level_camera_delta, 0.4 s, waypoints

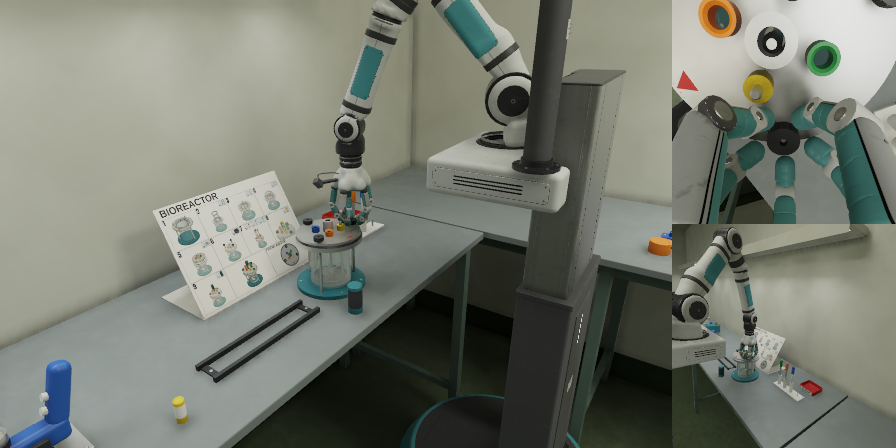R 27 494 1242, 0 100 -1, 46 1 89, 35, tips 0 -26 146, 23 -9 147, 17 19 147, -14 21 146, -25 -6 146. Base. Camera 673, -1 38 92, 100 4 0

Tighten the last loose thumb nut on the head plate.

R499491500500500500501t500500500i501501500m499501500r499500500l501498501 B500500500
